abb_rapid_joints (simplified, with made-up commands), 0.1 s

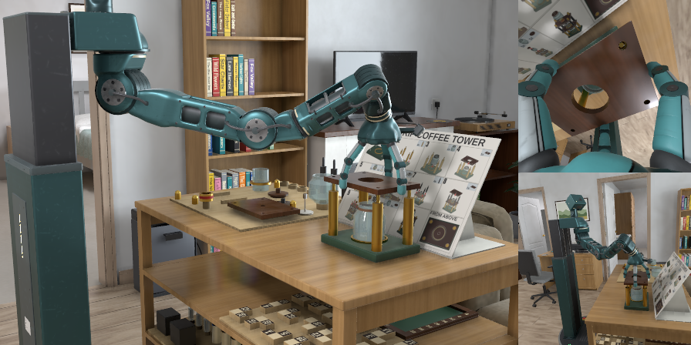R joints 47 70 50 40 -104 121, 538 -389 988, 1 0 -100, -88 -47 -1, 142, tips 0 -82 153, 65 37 155, -70 41 153. Torso joints 563. Base. Camera -503 -1444 1273, 55 82 -18, 83 -56 -1
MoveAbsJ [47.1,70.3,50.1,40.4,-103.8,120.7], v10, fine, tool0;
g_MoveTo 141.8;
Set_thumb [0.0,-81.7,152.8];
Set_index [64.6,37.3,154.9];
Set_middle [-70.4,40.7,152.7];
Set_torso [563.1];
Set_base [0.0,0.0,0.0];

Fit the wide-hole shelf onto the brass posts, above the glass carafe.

MoveAbsJ [47.1,69.6,50.0,40.3,-103.2,120.2], v30, fine, tool0;
g_MoveTo 126.9;
Set_thumb [-3.0,-60.7,156.9];
Set_index [53.5,28.2,157.7];
Set_middle [-47.5,15.7,157.6];
